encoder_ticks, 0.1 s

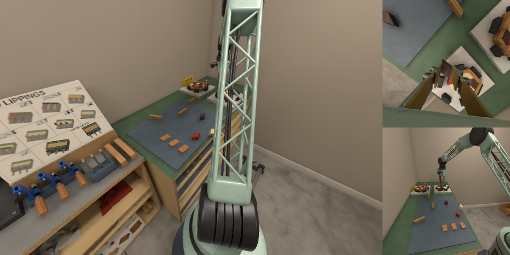R joints 60 40 79 -3 56 -96, 474 -800 135, 1 -9 -100, 60 -79 8, 35. Torso joints 23. Base. Head -52 41. Camera 32 144 601, 47 -59 -66, -79 -62 0
2733,2504,2944,2018,2689,957,35,23,0,0,2048,1458,2515

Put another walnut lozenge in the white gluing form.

2764,2531,2891,2031,2693,942,29,23,0,0,2048,1458,2515
